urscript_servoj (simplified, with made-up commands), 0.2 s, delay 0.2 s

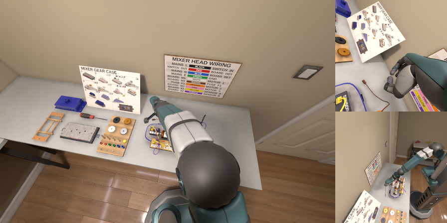R joints -99 45 90 0 -5, -59 673 196, 3 14 -99, -22 97 13, 0, tips 18 35 105, 19 58 106, 6 43 74. Torso joints 738. Base. Head 82 58. Camera -51 241 855, 7 52 -85, 99 -14 0
servoj([-1.7276, 0.7900, 1.5689, 0.0052, -0.0843])
rq_move(254)
set_thumb([0.018, 0.035, 0.105])
set_index([0.019, 0.058, 0.106])
set_middle([0.006, 0.043, 0.074])
set_torso([0.738])
set_base([0.000, 0.000, 0.0000])
set_head([1.4316, 1.0138])

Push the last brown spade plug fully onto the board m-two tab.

servoj([-1.7065, 1.0340, 1.2800, 0.2429, 0.2939])
rq_move(255)
set_thumb([0.018, 0.034, 0.107])
set_index([0.019, 0.059, 0.108])
set_middle([0.006, 0.044, 0.075])
